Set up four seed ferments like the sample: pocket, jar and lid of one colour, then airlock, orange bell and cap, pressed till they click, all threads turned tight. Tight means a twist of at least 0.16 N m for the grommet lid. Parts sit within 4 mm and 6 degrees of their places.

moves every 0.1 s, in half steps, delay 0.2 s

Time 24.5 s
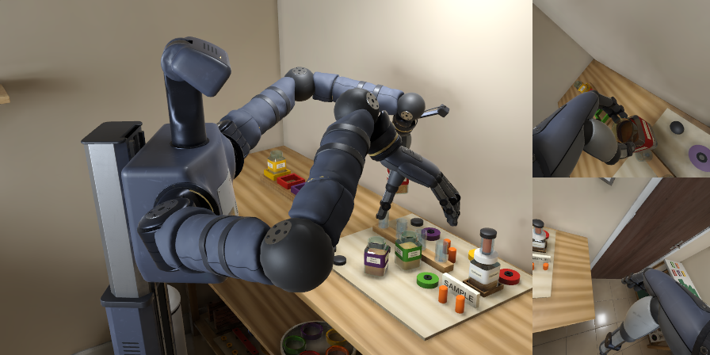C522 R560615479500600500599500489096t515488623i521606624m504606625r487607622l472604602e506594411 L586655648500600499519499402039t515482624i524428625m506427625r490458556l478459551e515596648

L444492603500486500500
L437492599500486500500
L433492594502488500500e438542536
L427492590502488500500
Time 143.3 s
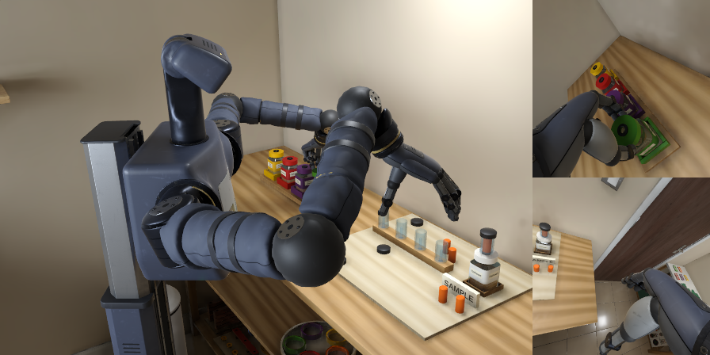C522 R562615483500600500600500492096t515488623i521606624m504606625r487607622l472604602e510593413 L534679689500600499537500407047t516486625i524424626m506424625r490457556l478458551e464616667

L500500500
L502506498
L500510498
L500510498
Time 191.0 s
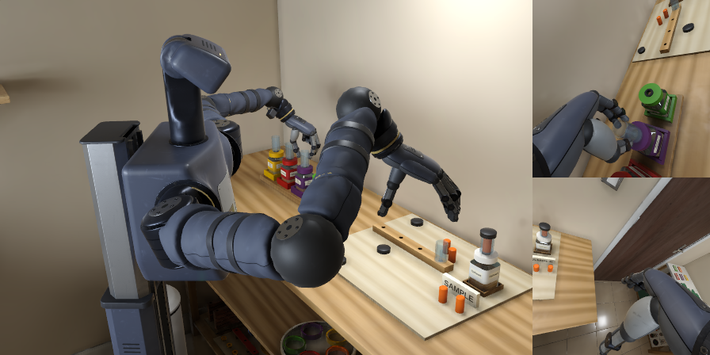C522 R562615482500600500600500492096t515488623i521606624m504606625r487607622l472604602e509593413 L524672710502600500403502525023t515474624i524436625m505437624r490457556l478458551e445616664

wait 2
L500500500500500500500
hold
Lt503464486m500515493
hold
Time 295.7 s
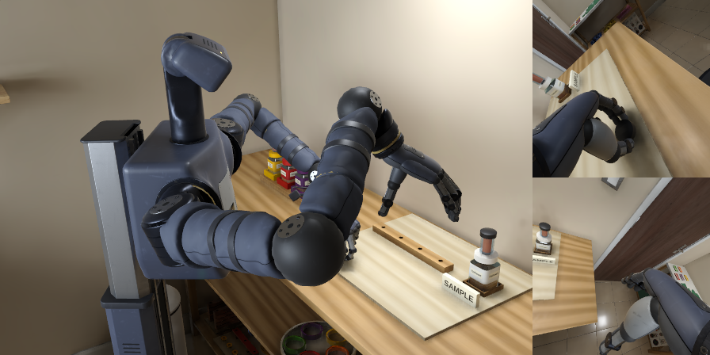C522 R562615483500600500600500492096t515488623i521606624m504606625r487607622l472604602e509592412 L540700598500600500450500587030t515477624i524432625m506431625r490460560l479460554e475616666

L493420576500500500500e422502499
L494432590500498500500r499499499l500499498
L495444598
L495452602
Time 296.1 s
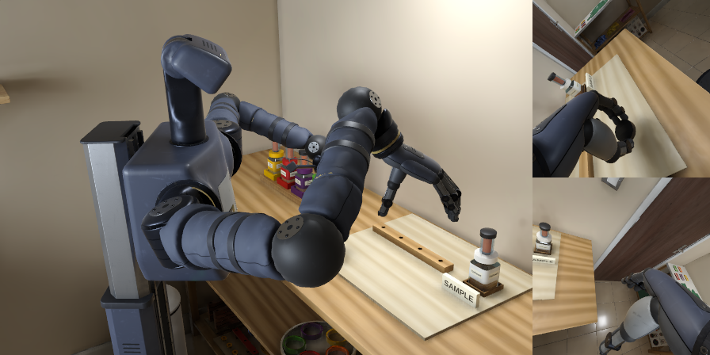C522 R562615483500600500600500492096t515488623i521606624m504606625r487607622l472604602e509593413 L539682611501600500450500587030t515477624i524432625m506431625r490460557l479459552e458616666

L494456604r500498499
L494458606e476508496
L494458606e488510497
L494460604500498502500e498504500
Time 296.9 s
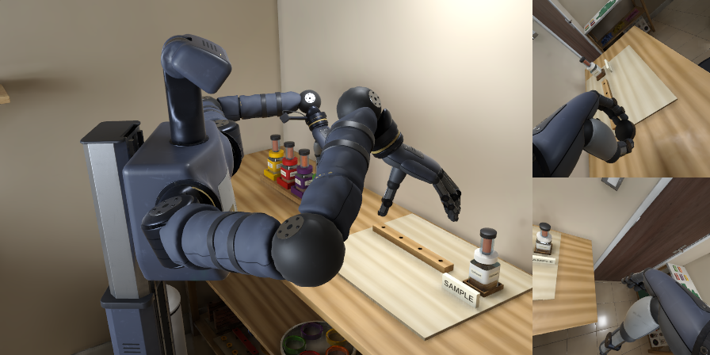C522 R562615483500600500600500492096t515488623i521606624m504606625r487607622l472604602e509593413 L536663656501600499449501586030t515477624i524432625m506431625r490457556l478458551e450618665

L496466604502498500500
L495492598
L496518584
L499536552
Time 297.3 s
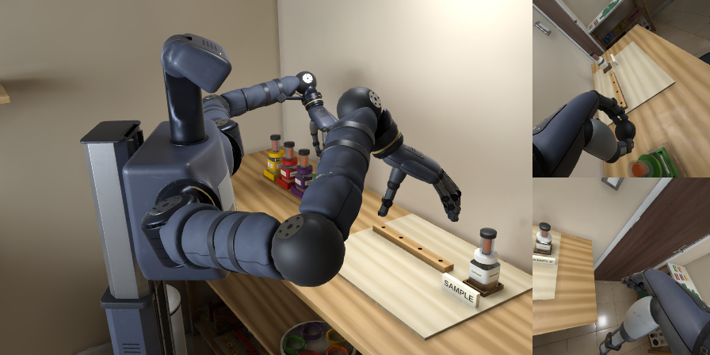C522 R562615483500600500600500492096t515488623i521606624m504606625r487607622l472604602e509593413 L535655679501600499448501586030t515477624i524432625m506431625r490457556l478458551e458616666

L500542520
L500530502
L500514498
hold
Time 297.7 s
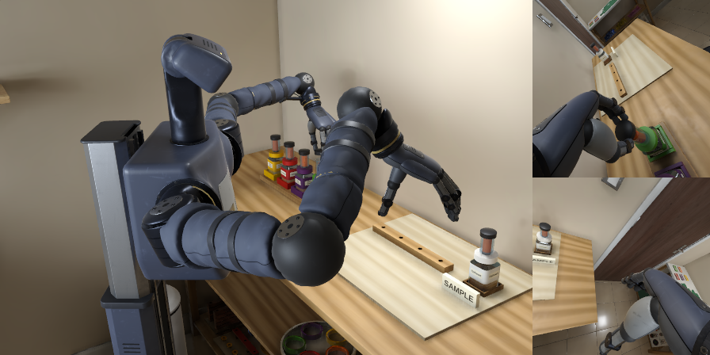C522 R562615483500600500600500492096t515488623i521606624m504606625r487607622l472604602e509593413 L534662688500600500448501585030t515477624i524432625m506431625r490457556l478458551e461616667

hold
hold
L500504502
L498510502
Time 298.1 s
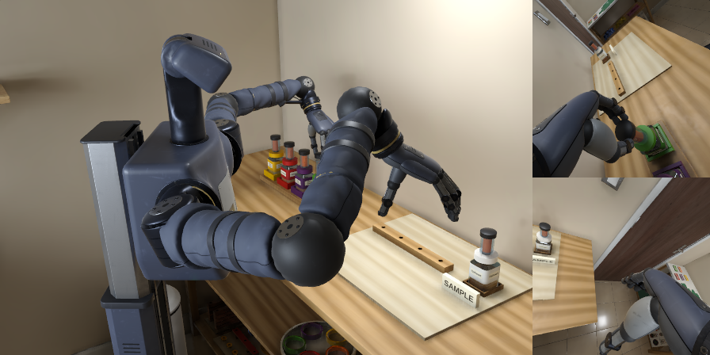C522 R562615483500600500600500492096t515488623i521606624m504606625r487607622l472604602e509593413 L535663688500600500448500585030t515477624i524432625m506431625r490457556l478458551e461616667

L498514500
L500516500
hold
L500504500
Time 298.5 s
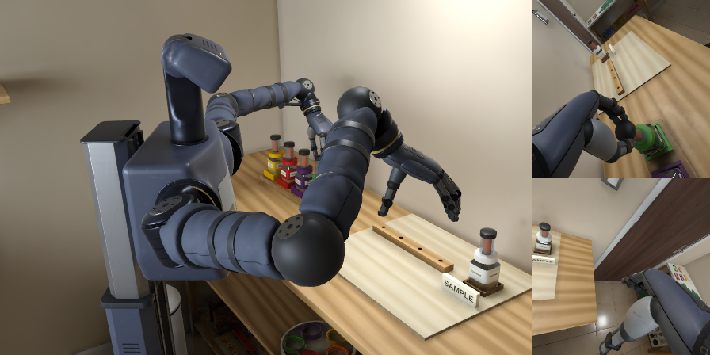C522 R562615483500600500600500492096t515488623i521606624m504606625r487607622l472604602e509593413 L534666688500600500448500585030t515477624i524432625m506431625r490457556l478458551e461616667

hold
hold
Lt501477493i499512497m500511496
L500500500500502500500t500492498i500504499m500504499
Lt500501500i500499500m500499500
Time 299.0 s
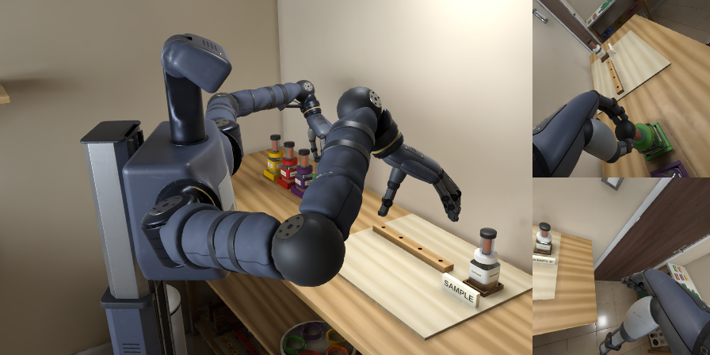C522 R562615483500600500600500492096t515488623i521606624m504606625r487607622l472604602e509593413 L534667688501600500448500585030t515477624i524432625m506431625r490457556l478458551e461616667

Lt500502500i499498500m500498500
L500498500t500503500i499497500m500497500
L500496500t500503500i500496500m500496500
L500492500t500505500i500494500m500494500r500500503l500501504
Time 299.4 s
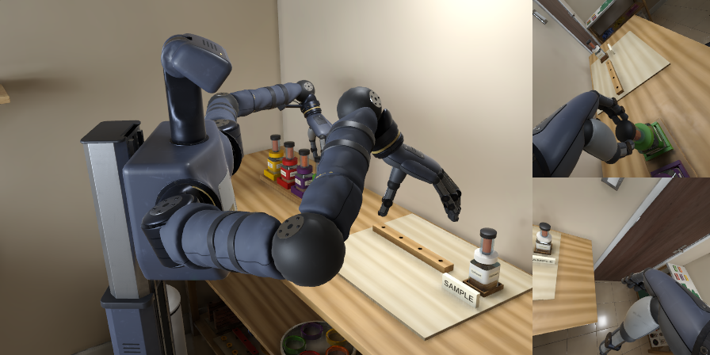C522 R562615483500600500600500492096t515488623i521606624m504606625r487607622l472604602e509593413 L535667688501600500449500586035t515480624i524430625m506429625r490457556l478458551e461616667

L500488500t500503500m500496500r500501504l500501503
L500484500500498500500t500501500r500502507l501502506
L498484502l500501503
Lr500500503l500500503
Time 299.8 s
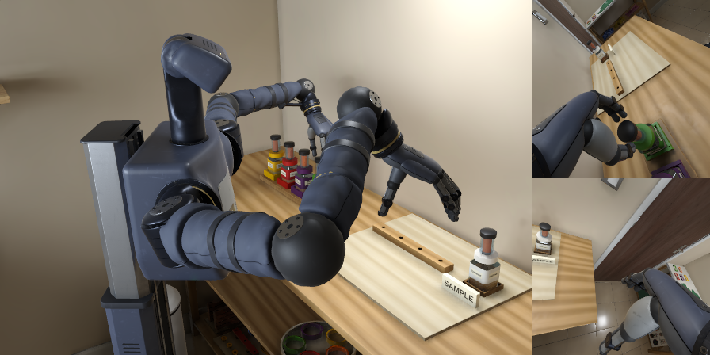C522 R562615483500600500600500492096t515488623i521606624m504606625r487607622l472604602e509593413 L535665688501600500449500586045t515484624i524424625m506424625r490458559l478459554e461616667

Lr500500502l500500502
Lr500500502l501501502
Ll501500501
Lt500496500i500504500m500504500r500501501l501500501
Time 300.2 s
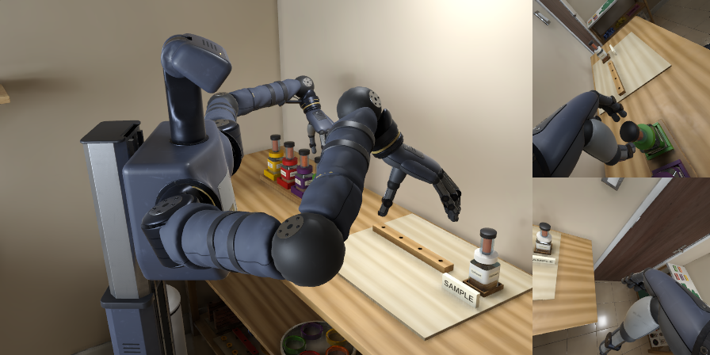C522 R562615483500600500600500492096t515488623i521606624m504606625r487607622l472604602e509593413 L534663689500600500448500585045t515483624i524424625m506424625r490459565l478461559e461616667

Lt500495500i500505500m500505500
Lt500495500i500505500m500505500
Lt500496500i500505500m500505500
Lt500496500i500505500m500505500
Lt500496500i500505500m500505500
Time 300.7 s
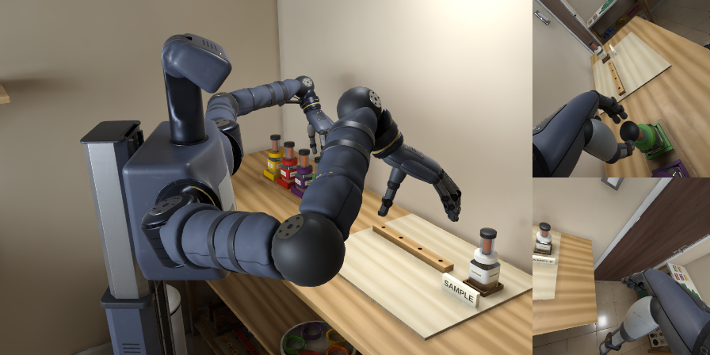C522 R562615483500600500600500492096t515488623i521606624m504606625r487607622l472604602e509593413 L534663689500600500448500585034t515478624i524429625m506429625r490460566l479461559e461616667

Lt500496500i500505500m500505500
Lt500496500i500505500m500505500
Lt500496500i500505500m500505500
Lt500496500i500505500m500505500
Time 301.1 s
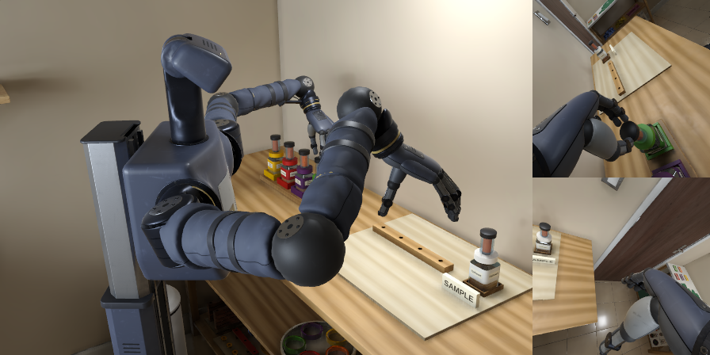C522 R562615483500600500600500492096t515488623i521606624m504606625r487607622l472604602e509593413 L534663689500600500448500585023t515474624i524436625m506435625r490460566l479461559e461616667

Lt500496500i500505500m500505500
Lt500496500i500504500m500504500
Lt500495500
Lt500495500
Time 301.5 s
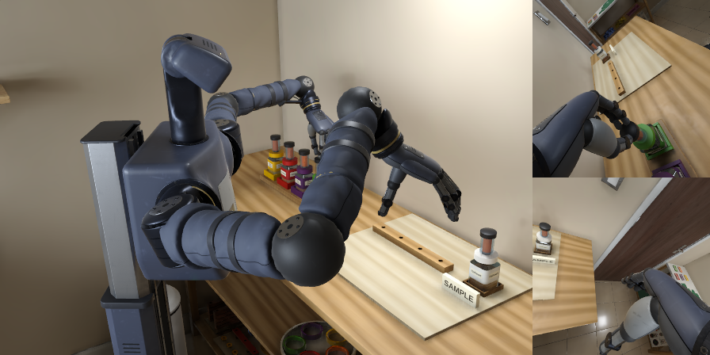C522 R562615483500600500600500492096t515488623i521606624m504606625r487607622l472604602e509593413 L534663689500600500448500585012t515469624i524442626m506442625r490460566l479461559e461616667

Lt500499500i500501500
Lt500493498i499504499m500504499l500500499
Lt500498500i500501500m500501500l500500501
L500504500t500493498i500503499m500503499l500500499
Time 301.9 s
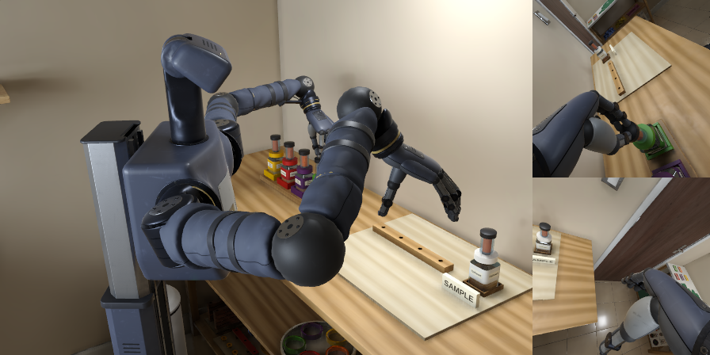C522 R562615483500600500600500492096t515488623i521606624m504606625r487607622l472604602e509593413 L534663689500600500448500585006t515465624i524444625m506443625r490460566l479461559e461616667

L500508500t500501501i501498501m500498501l500500501
L500510500i500498500m500498500
L500512500
L500514500
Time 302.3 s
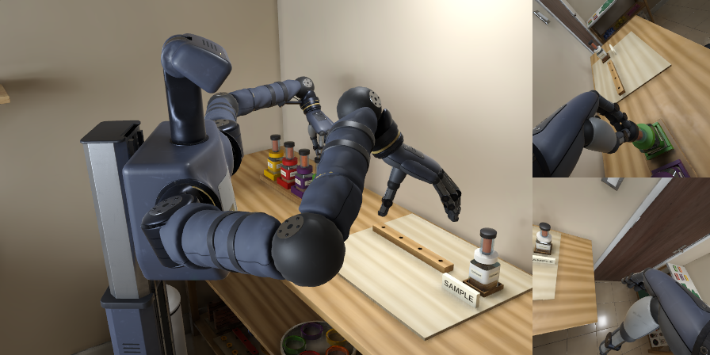C522 R562615483500600500600500492096t515488623i521606624m504606625r487607622l472604602e509593413 L534664689500600500448500585000t515461624i524445625m506445625r490460566l479461559e461616667

L500520500t500502501i500498501
L502524502t500503501
L502528502i501497501
L500532504m501499501
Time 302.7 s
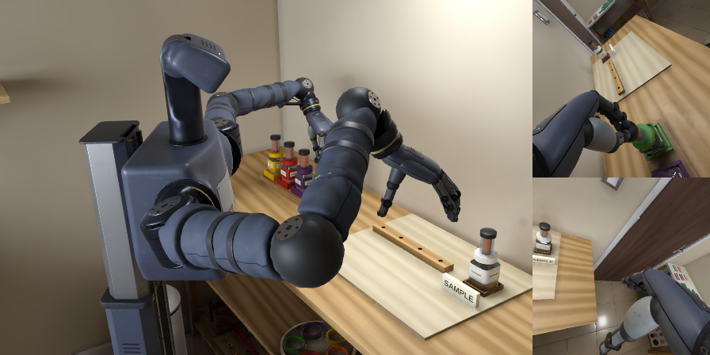C522 R561615482500600500600500492096t515488623i521606624m504606625r487607622l472604602e510593413 L534664688501600500448500585002t515462624i523446625m506444624r490460566l479461560e461616667

L502504504i501497501
Li501497501
hold
Lt499501500m499501500
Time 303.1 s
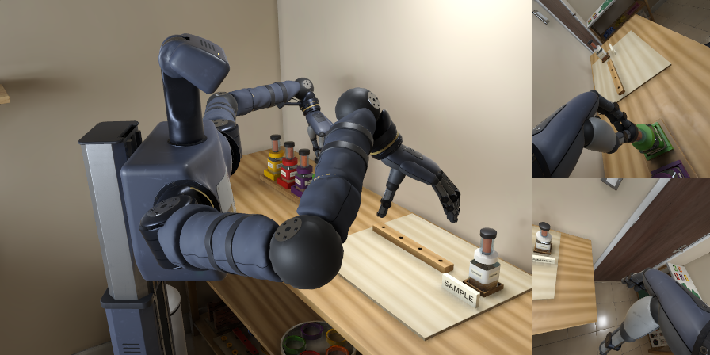C522 R562616482500600500600500492096t515488623i521606624m504606625r487607622l472604602e509593413 L534664688500600501448500585005t515463625i524443626m507443625r490460566l479461560e462616667

Li499500500
Lt499501500
L500500502t499507500i500494500m500494500
L500480502t500517500i501484500m500485500
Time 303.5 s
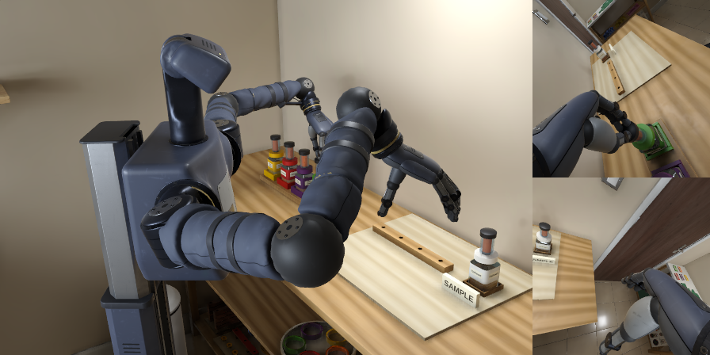C522 R562615482500600500600500492096t515488623i521606624m504606625r487607622l472604602e509593413 L534664688500600500448500585005t515463624i524443626m506444625r490460566l479461560e462616667

L498452500t500528499i500477500m500478500
L496422496t500518500i500484500
L493406487t500507500
L483408468
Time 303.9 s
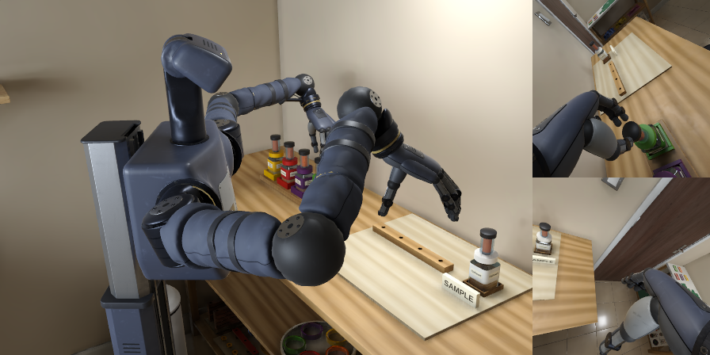C522 R562615483500600500600500492096t515488623i521606624m504606625r487607622l472604602e509593413 L534658689500600500448500585044t515484624i524424626m506426626r490460566l479461560e461615667

L474424455
L472450453
L477474462
L490490479
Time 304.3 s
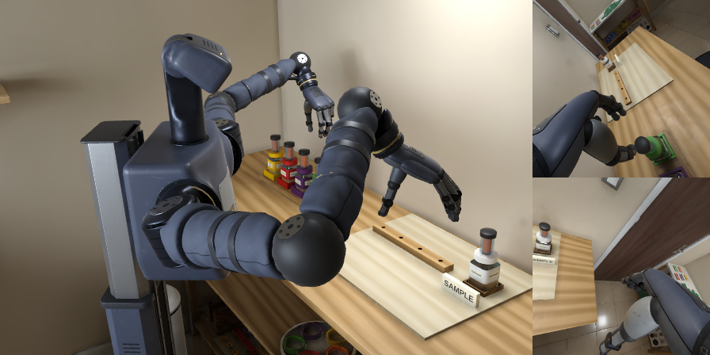C522 R562615483500600500600500492096t515488623i521606624m504606625r487607622l472604602e509593413 L530640682501600501448500585051t515486625i524420626m506421625r490460566l479461560e456615666

L499498494
hold
hold
hold
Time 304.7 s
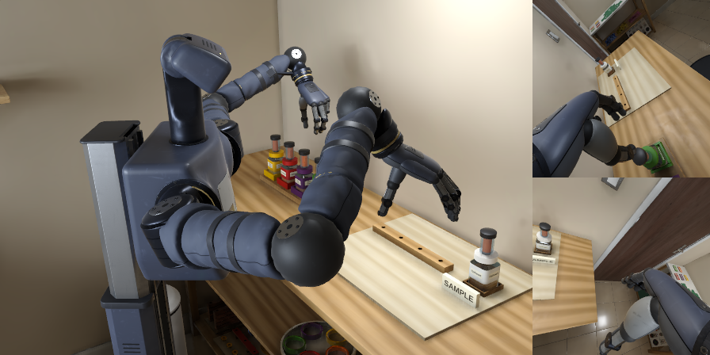C522 R562615483500600500600500492096t515488623i521606624m504606625r487607622l472604602e509593413 L528638678500600500448500585050t515486625i524420626m506421625r490460566l479461560e454616666

hold
hold
hold
hold
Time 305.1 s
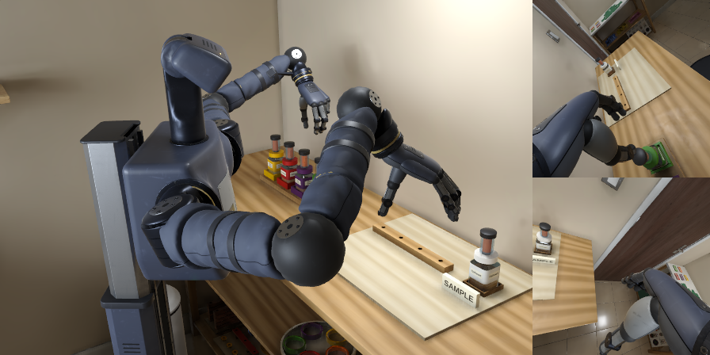C522 R562615483500600500600500492096t515488623i521606624m504606625r487607622l472604602e509593413 L528638678500600500448500585051t515486625i524420626m506421625r490460566l479461560e454616666

hold
hold
hold
hold
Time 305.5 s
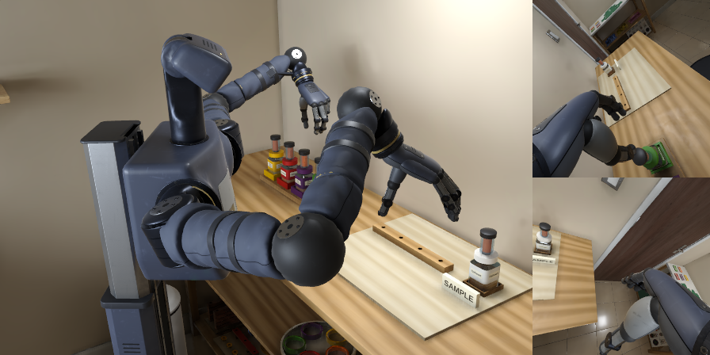C522 R562615483500600500600500492096t515488623i521606624m504606625r487607622l472604602e509593413 L528638678500600500448500585051t515486625i524420626m506421625r490460566l479461560e454616666

hold
hold
hold
hold
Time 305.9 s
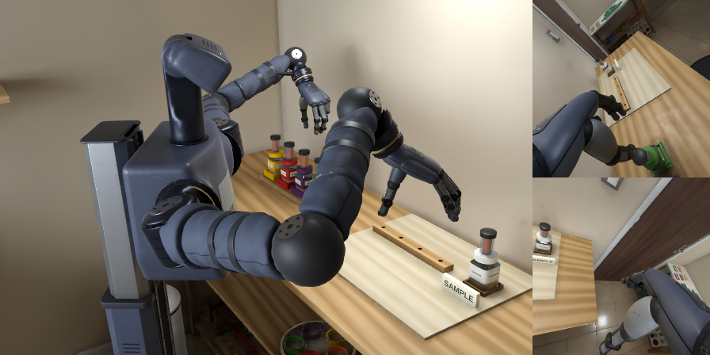C522 R562615483500600500600500492096t515488623i521606624m504606625r487607622l472604602e509593413 L528638678500600500448500585051t515486625i524420626m506421625r490460566l479461560e454616666

done
